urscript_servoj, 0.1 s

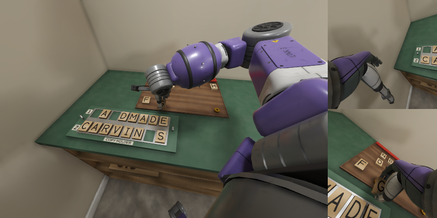R joints 127 63 -114 128 50 -92 116, 457 -293 77, -1 -3 -100, 68 -74 2, 49, tips 15 14 124, 23 78 125, 6 78 125, -10 43 56. L joints 83 39 -16 114 47 -115 30, 525 251 247, 0 0 -100, -100 0 0, 96, tips 15 12 123, 21 -106 124, 4 -106 125, -13 -107 122. Torso joints 418. Base. Head -40 47. Camera 152 -51 449, 52 -44 -73, -64 -76 0
servoj([2.2234, 1.1040, -1.9983, 2.2369, 0.8706, -1.6092, 2.0160]) # right
rq_move(126) # right
set_thumb([0.015, 0.014, 0.124]) # right
set_index([0.023, 0.078, 0.125]) # right
set_middle([0.006, 0.078, 0.125]) # right
set_ring([-0.010, 0.043, 0.056]) # right
servoj([1.4419, 0.6776, -0.2853, 1.9826, 0.8152, -2.0080, 0.5206]) # left
rq_move(0) # left
set_thumb([0.015, 0.012, 0.123]) # left
set_index([0.021, -0.106, 0.124]) # left
set_middle([0.004, -0.106, 0.125]) # left
set_ring([-0.013, -0.107, 0.122]) # left
set_torso([0.418])
set_base([0.000, 0.000, 0.0000])
set_head([-0.7005, 0.8218])

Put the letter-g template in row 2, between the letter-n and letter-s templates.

servoj([2.2200, 0.9601, -1.9958, 2.3081, 0.9346, -1.7171, 2.2016]) # right
rq_move(165) # right
set_thumb([0.016, 0.035, 0.120]) # right
set_index([0.022, 0.066, 0.123]) # right
set_middle([0.006, 0.068, 0.123]) # right
servoj([1.4474, 0.6769, -0.2842, 1.9825, 0.8173, -2.0114, 0.5212]) # left
set_torso([0.417])
